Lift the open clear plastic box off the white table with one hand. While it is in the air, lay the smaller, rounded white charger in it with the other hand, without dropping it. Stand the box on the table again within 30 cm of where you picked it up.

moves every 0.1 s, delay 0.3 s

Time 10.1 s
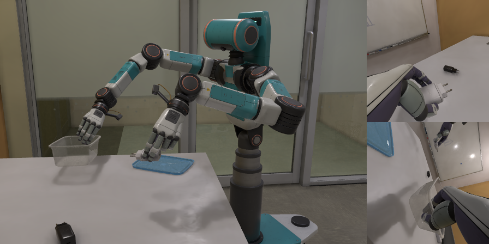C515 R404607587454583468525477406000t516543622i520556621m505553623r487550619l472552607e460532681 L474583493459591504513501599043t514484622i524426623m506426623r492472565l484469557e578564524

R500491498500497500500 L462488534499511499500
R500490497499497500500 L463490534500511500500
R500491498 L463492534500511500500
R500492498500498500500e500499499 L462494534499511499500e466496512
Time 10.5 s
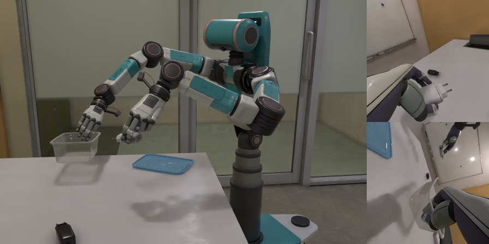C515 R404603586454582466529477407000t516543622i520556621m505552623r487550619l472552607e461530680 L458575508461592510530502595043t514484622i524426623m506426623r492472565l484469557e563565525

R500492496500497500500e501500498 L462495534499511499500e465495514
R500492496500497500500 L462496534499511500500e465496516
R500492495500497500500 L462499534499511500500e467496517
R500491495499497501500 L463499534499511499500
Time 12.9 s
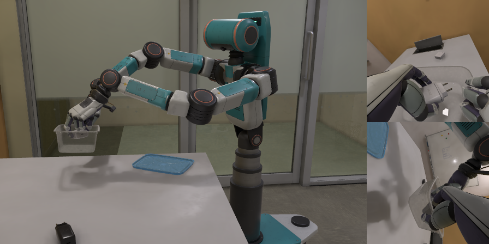C515 R404594579453576456542476412000t516542622i521555621m508552623r487550619l472552607e461530677 L406590556481596518574502567043t515484622i524426623m506426623r492472565l484469557e514564554

Ri500490497m500490495 L501511500t500493499i500502500m500505499r500500499
L500506500t500501500i500499500m500499500r500500501l500500501
L500503500r499500500l499500500
Ri499491497m502491495 Li500499500m500499500r500500499l500500499
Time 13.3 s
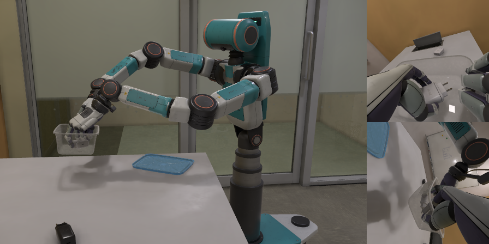C515 R404594580452576456542476412000t515542622i521555621m504552623r487551619l472552607e461530678 L406598556481597517574502567044t515484622i524426623m506426623r492472565l484469557e515569554

Lt500501500r500500499l501500500
Lt500503500i500497500m500497500l501500500
Lt500506499i500493500m500491499r500500503l500500502
Lt500504499m500493499r500501505l499500509
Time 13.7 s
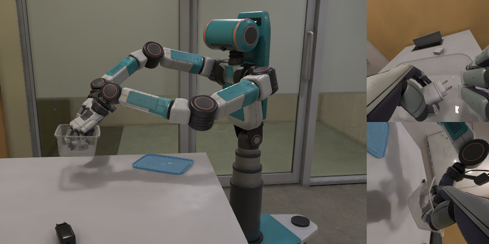C515 R404594580452576457542476412000t515543622i521555621m503552623r487551619l472552607e461530677 L406599555481597517574503567047t515486622i524424623m506424624r492472565l483469556e515570555

Lt500499500i500497500r499498508l499500507
L501493500i500499500r499499506l500499509
L501484501
Rt501524488m501490495 L501471501m500501500r500499503l500499506
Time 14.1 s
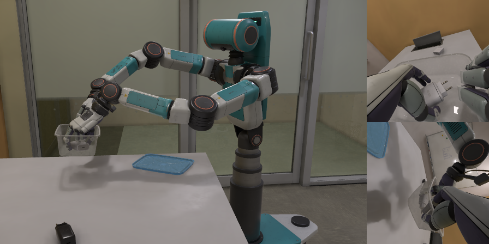C515 R404594580452576456542476412000t515543622i521555621m504552623r487551619l472552607e461530678 L406599555481597517574503567059t515491621i524417623m506417623r492472569l483470561e515570555

L502462501r500499502l500499502
L505457499r500499502l500499502
L509457496i500499500m500499500r500499502l500499502e501478494
R500502504500501500500 L516462490t500504500i500496500m500496500e508483488
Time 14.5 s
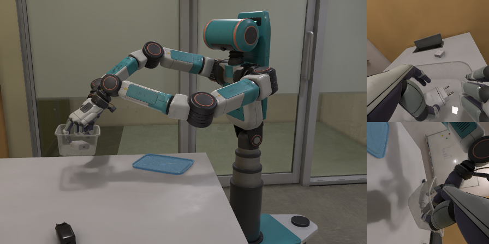C515 R404594579452576456542476412000t515543622i521555621m503552623r487551619l472552607e461530678 L406590556481597517574503567056t515488622i524417623m506417623r492470576l482469568e514567554

R501507508500503499500 L524470484t500507500i500493500m500492500e515489482
R501514512500506499500 L530480478t500510500i500490499m500490500e522496477
R501520514501508499500 L533486476t500508500m500492500e526500475
R501525513501508499500 L533493475t500505500
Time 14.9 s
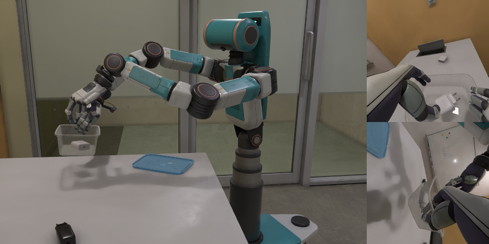C515 R403595581452577457541476412000t515543622i521555621m503552623r487551619l472552607e461530678 L412573553481597517574503567061t515490622i524414623m506414623r492469578l482468570e515559552

R501527509501508499500 L532496475
R501526505501508499500 L526498480i500499500
R501523502501507500500 L518499487
R500517501 L510499494
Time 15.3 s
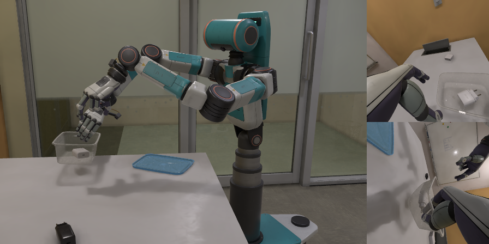C515 R404605586449578464530477407000t515543622i521555621m503552623r487551619l472552607e459533684 L426568542480597517574503567079t515499622i524406622m506405623r492469578l482468570e526558541

R500511501500501500500t500521489 L504499497
R500505500t500510496i500496499m501496498r501498499
R500502500t500499500i500501500m500501500r500501500
R500501500500500500500l500501500
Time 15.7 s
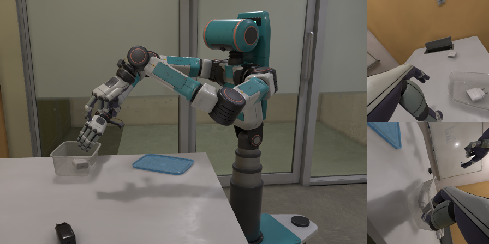C515 R404614587447579469522478405000t515543622i521555621m503552623r487551619l472552607e457541686 L432568537481597517574503567079t515500622i524405622m506405623r492469578l482468570e534560536

Rm500501500r500501500
Rt500499500i500501500r500501500l500502500
Rt500498500m500502500r500502500l500503500
Rt500494499i500505501m500506499r500503499l500506501
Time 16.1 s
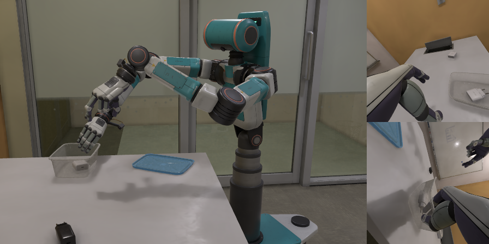C515 R404615587447579470522478405000t515541622i521557622m503554623r487553619l472553607e457542686 L432568537481597517574503567079t515500622i524405622m506405623r492469578l482468570e534560536

Rt500491499i500509501m500509499r500511500l501508501
Rt500490500i500511501m500510500r500509500l500512500
R501499500t500492500i500507500m501508500r500509500l500508500
Ri500502499r500506500l501504500
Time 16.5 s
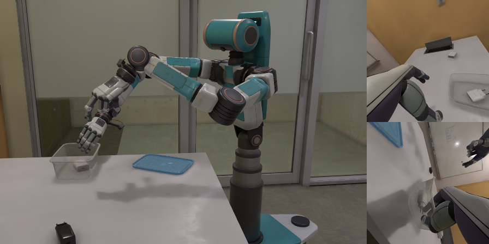C515 R403615587447579470522478405008t515537622i521561622m503558623r487556619l472558608e457542686 L432568537481597517574503567079t515500622i524405622m506405623r492469578l482468570e534560536

Ri500500499l500504500
hold
hold
Rl500502500
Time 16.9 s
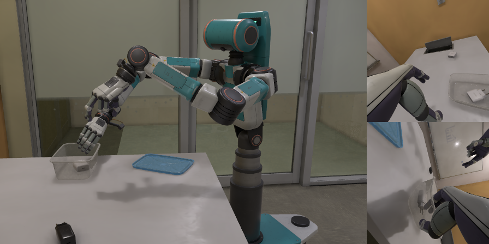C515 R404615587447579470522478405025t515528622i521568623m504568623r487567619l473567608e457542686 L432568537481597517574503567079t515500622i524405622m506405623r492469578l482468570e534560536

Rl500502500
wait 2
R501493501t500496500i500503500m500504500r500504500l500503500
R503485502t500493500i500507500m500507500r500507500l500506499
R506475504
R510468506t500498500i500501500m500501500r500501500l500501500
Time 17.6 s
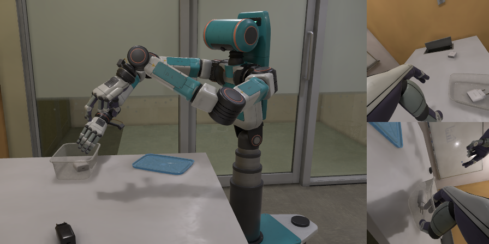C515 R404615587447579470522478405026t515527622i521569622m504568623r487568619l472572608e457542686 L432568537481597517574503567079t515500622i524405622m506405623r492469578l482468570e534560536

R514465508t500497500i500502500m500503500r500503500l500502500
R518465510t500494500i500505500m500506500r500506500l500505499
R521467512t500491500i500509500m500509500r500509500l500509498
R522471513t500491500i500509500m500508500r500509500l500508498
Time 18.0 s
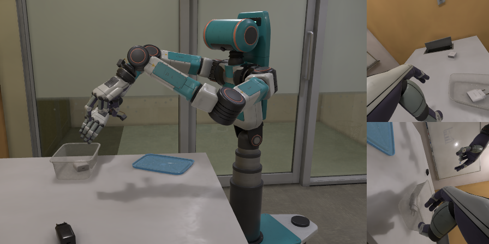C515 R407604589447579469522478405038t515521622i521574623m504574623r487574619l472576607e458534689 L432568537481597517574503567079t515500622i524405622m506405623r492469578l482468570e534560536

R520479511
R515486508
R508493504m500501500
hold
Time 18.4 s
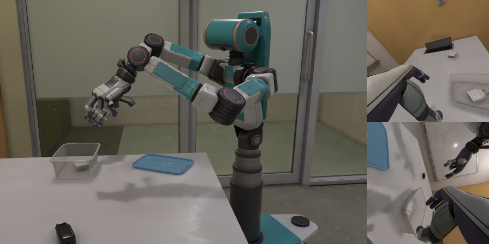C515 R416590595446579470522478405057t515512622i521584623m504583623r487584619l472585605e461521698 L432568537481597517574503567079t515500622i524405622m506405623r492469578l482468570e534560536

hold
hold
hold
hold
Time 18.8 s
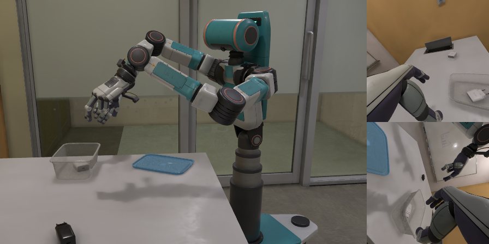C515 R419588596447579470522478405060t515510622i521585623m504585623r487586619l472586605e462518701 L432568537481597517574503567079t515500622i524405622m506405623r492469578l482468570e534560536

hold
hold
hold
hold
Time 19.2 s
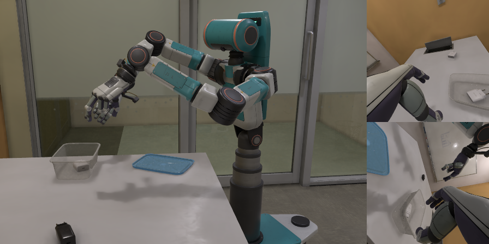C515 R419588596447579470522478405060t515510622i521585623m504585623r487586619l472586605e462517701 L432568537481597517574503567079t515500622i524405622m506405623r492469578l482468570e534560536

hold
hold
hold
hold
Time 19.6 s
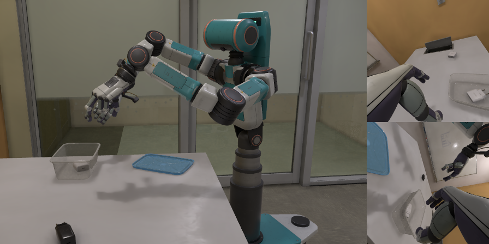C515 R419588596447579470522478405060t515510622i521585623m504585623r487586619l472586605e462517701 L432568537481597517574503567079t515500622i524405622m506405623r492469578l482468570e534560536

done
